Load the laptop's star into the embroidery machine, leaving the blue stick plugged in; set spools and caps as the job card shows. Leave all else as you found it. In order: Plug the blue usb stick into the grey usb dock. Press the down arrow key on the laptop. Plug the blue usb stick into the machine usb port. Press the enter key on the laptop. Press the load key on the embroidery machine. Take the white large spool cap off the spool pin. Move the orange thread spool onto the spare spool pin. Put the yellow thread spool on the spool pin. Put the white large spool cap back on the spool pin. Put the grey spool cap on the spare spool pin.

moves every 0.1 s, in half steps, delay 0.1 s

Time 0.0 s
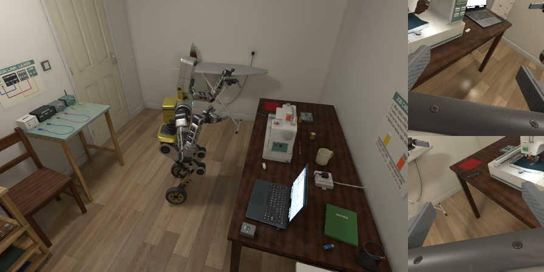C534 R522691594570518569569507428110e460749547 L556691706523524405404489474110e507740763

hold
R515498514500490500500 L480500499
R540494534498476502500 L449500501
R553492547497468503500 L432500503
R551490546497472503500e518424467 L432500503
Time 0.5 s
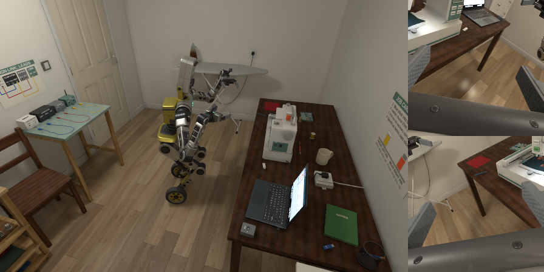C534 R528691598562519577577507436110e462746545 L549691706523524406404489474110e505741764

R546488543495476505500 L436500500
R540484540495480505500 L438500500
R530480531494490507500 L449502501
R517476524492502510500e509422486 L455502500
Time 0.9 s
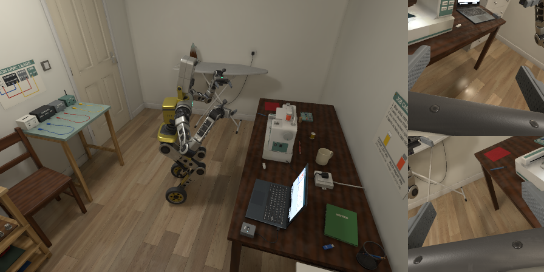C534 R537688607547524585586508450110e466728539 L536691706523524406404489474110e498744769

R510474521490506510500e516440493 L459500501e489508504
R508474520492508510500e538466504 L458500503e489508502
R507472522491510512500e560478516 L459500501
R497462524488520518500e565466519 L455500500
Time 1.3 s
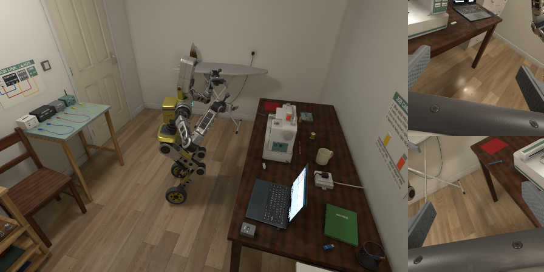C534 R539683612548534581583512446110e471717538 L527691706523524406404489474110e495746770

R485450521485532521500e565444521 L451500501
R473444512483540521500 L463500502
R461446501481546520500
R446462477479548512500 L498500500
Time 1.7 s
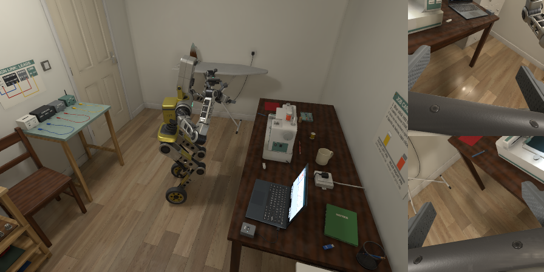C534 R537674615557548567569516429110e484706542 L519691707523524406404489474110e492748771

R431478454477544501500
R433496444480532496500
R446510449485518493500
R469512466489508493500
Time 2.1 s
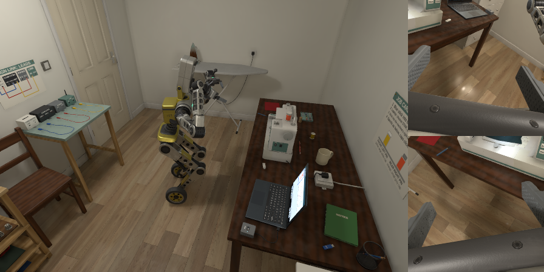C534 R522669606573558537542504409110e483694543 L519691707523524405404489474110e492748771

R485506486
R498502500
hold
hold
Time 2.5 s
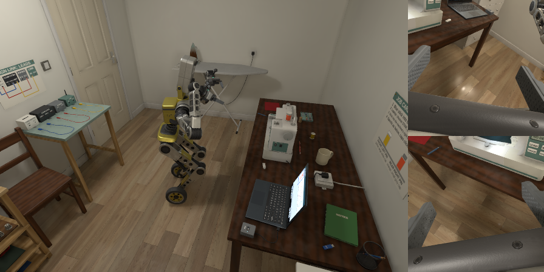C534 R520671603575557533540500408110e478696541 L519691707523524405404489474110e492748771

R500492500 L500494500
R500478500e500478500 L500478500e504478501
R500462500e496462499 L500462500e502462500
R500454500e498454500 L500456500e500454500
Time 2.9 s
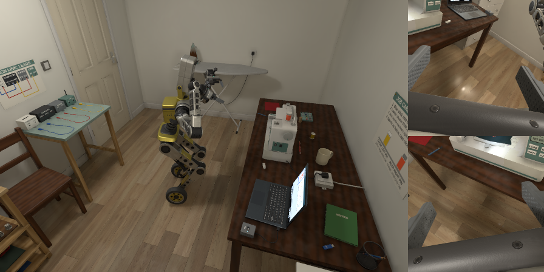C534 R520667603575558533540500409110e478694541 L519688706523524405404489474110e492746772

R500458500e498458500 L500460500e500458498
R500470500e497468497 L500470500e498470498
L500486500
hold
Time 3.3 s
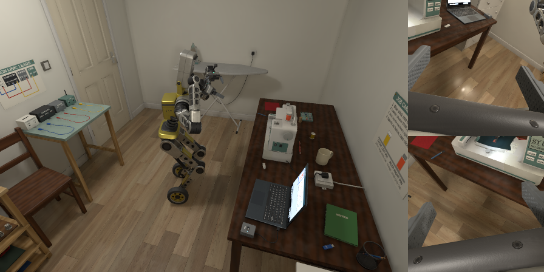C534 R519659603575557533540500409110e478685541 L519680706523524406404489474110e492737771

hold
hold
hold
B500500499
B497500493
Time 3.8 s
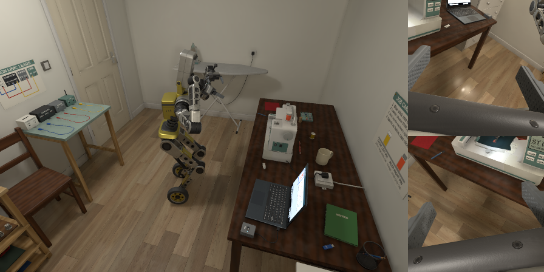C534 R520660603575557533540500409110e478685541 L519680706523524405404489474110e492737771

B491500482
B485500469
B480501457
L500500498 B475501447
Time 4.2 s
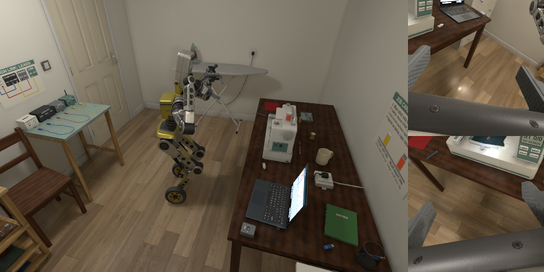C534 R511660598577558528534500406110e468685539 L517680702516524404403489481110e494737769

R498500500 B471502439
B468502431
R498500500500502500500 B465502426
B464502422
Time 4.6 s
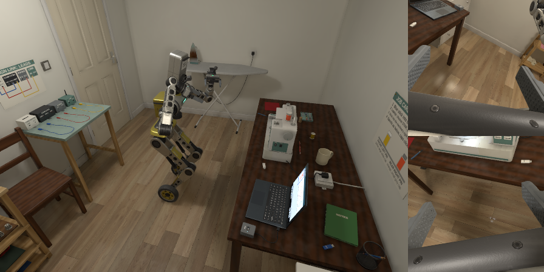C534 R485660588581557513516500401110e434685537 L510680688498524403401489499110e500737759

L498500500 B463503421
L500500500 B463503422
B465503425
B467502430
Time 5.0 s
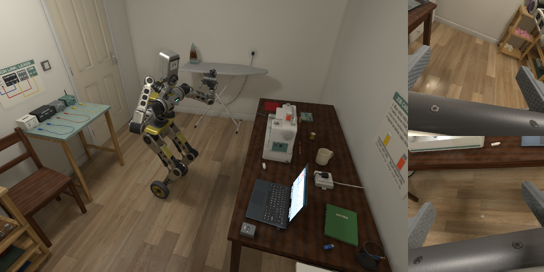C534 R454660582582557496495500400110e389685544 L500680675478524405403489519110e504737745

B471502436
B475501445
B479501455
B484501466
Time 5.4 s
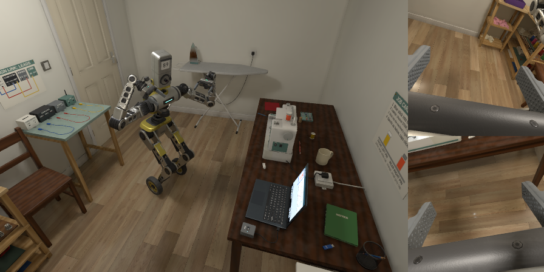C534 R423660583579557479474500403110e354685558 L486680664459524412409489539110e506737733

R502500500 L500500502 B490500478
B496500490
R504500499500498500500 L502500500 B504500494
B513500489
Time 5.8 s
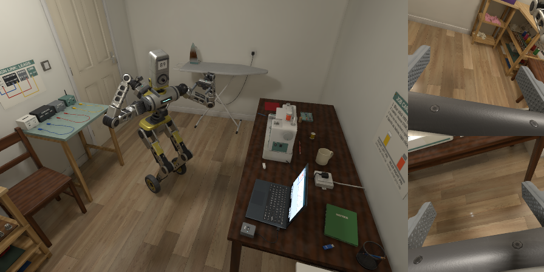C534 R415660584578557475469500405110e342685565 L483680662454524414411489544110e506737728

B524499479
B534499469
B543499460
R500502498 B551498452
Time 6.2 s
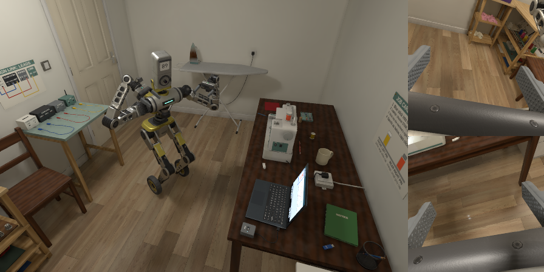C534 R416659575576557470463500407110e342685562 L489680648449524417414489550110e514737716

B558497446
R498500498 L499502496 B563496442
B567496438
B569496436
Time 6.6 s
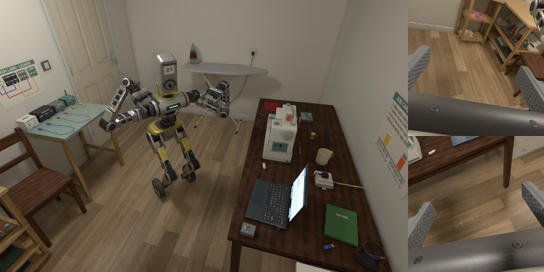C534 R415659555570557458449500414110e340685554 L499680615436524427424489563110e534737680

B569496436
B568496437
B565496439
L500498500 B561497443
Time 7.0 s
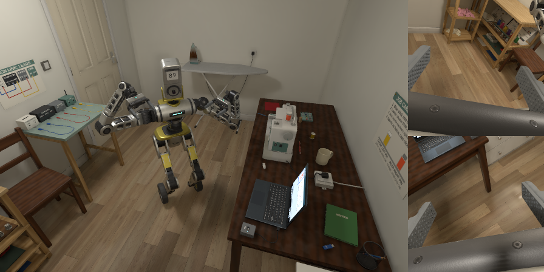C534 R411659532561557445433500425110e337685545 L504680575423524440437489577110e551737632

B555497449
B548498456
L500500502 B539499463
R500500502 B530499472
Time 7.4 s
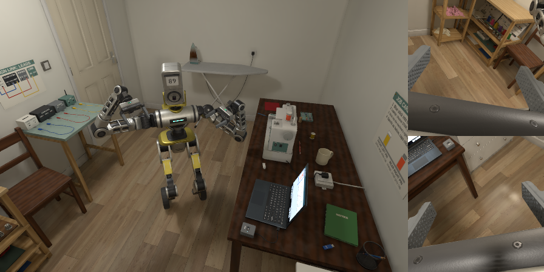C534 R404660515553557437423500436110e333685538 L503680544415524452449489585110e558737591

B520499481
B510500491
R502500502 L502500502 B504500501
B506500511
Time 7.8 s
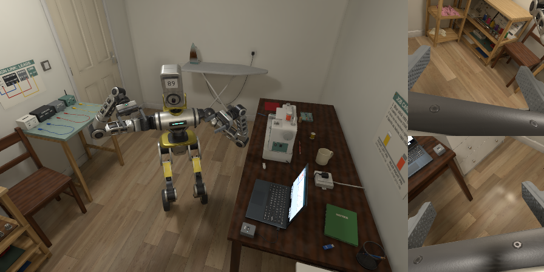C534 R401660509549557435420500440110e330685536 L501680533413524456453489588110e558737575

B512500520
L500500498 B519501529
R503500497 B524501538
B530501547
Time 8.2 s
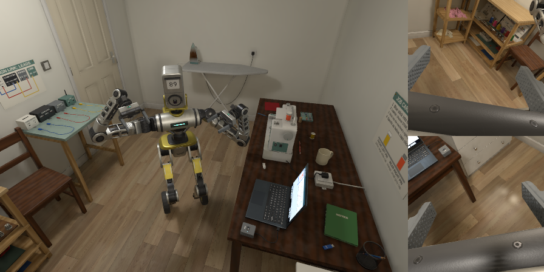C534 R407660503553557437424500435110e335685526 L506680533416524452448489585110e561737577

B535502555
B539502562
L502502500 B542503568
B545503573
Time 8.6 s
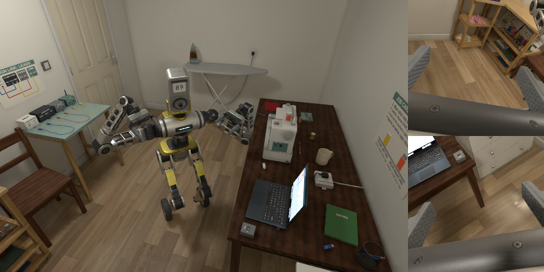C534 R431660483563557448437500423110e353685496 L522680530426524437434489574110e567737582

L502500500 B548504577
R502500500 B550504580
R502500500 B551504582
B551504583
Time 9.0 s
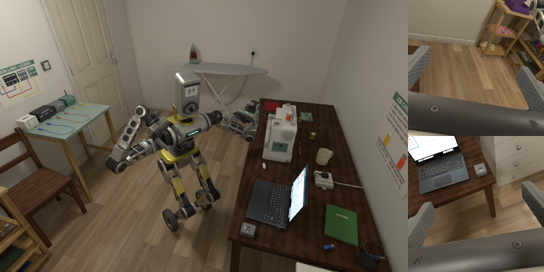C534 R465660463574557464456500410110e385685459 L543680531442524422418489557110e575737592

B551504583
B550504582
B549503579
B547503575
